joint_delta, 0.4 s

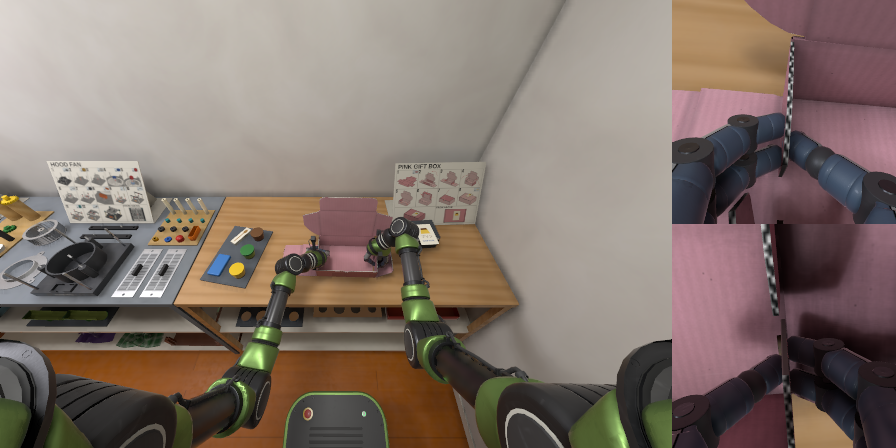R joints 1 22 78 40 -96 96, 609 -161 41, 4 -1 -100, -3 -100 1, 0, tips 0 -5 144, 12 8 147, -12 8 146. L joints -9 6 88 46 -52 64, 665 76 50, 75 -3 -66, -3 -100 1, 0, tips 0 8 144, 12 -6 146, -12 -6 146. Torso joints 654. Base. Head 0 48. Camera 110 0 838, 67 0 -74, 0 -100 0

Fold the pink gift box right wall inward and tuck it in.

R500519441500516488501t500525484i500476486m500475488 L501503493499495503500t500474484i500520491m500525484 B500500500 E501500
